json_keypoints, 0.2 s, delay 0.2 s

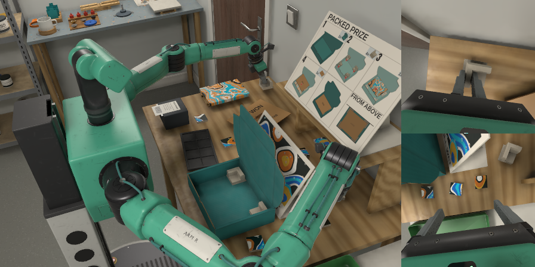R 576 -369 175, 1 22 -98, 100 0 1, 110. L 832 494 54, 31 -1 -95, -5 -100 -1, 15. Base. Camera 77 -969 1020, 21 76 -62, 94 -33 -7
{"right": {"points": [575.0, -395.0, 292.3, 511.3, -368.6, 174.6, 641.2, -369.1, 175.8]}, "left": {"points": [794.9, 494.9, 168.4, 831.3, 476.6, 54.2, 832.9, 511.4, 54.4]}, "base": [0.0, 0.0, 0.000]}

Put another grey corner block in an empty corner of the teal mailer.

{"right": {"points": [575.2, -394.7, 292.4, 511.4, -368.2, 174.7, 641.4, -368.8, 175.9]}, "left": {"points": [737.0, 448.3, 192.4, 766.5, 422.0, 78.7, 776.4, 439.4, 79.0]}, "base": [-0.1, 0.0, 0.000]}
